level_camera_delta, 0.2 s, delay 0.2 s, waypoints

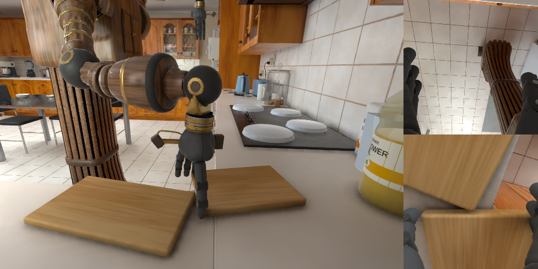R -16 267 407, -8 100 0, -26 -2 97, 126, tips 0 -77 143, 23 77 144, 0 77 143, -23 84 140. L -16 -184 1377, 0 100 0, -7 0 -100, 126, tips 0 76 145, 23 -74 147, 0 -74 147, -23 -74 147. Camera 1195, 0 31 95, 100 -2 0

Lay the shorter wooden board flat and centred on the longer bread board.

R499494502498500502500t500481488i500519490m500519490r500512493 L500500501
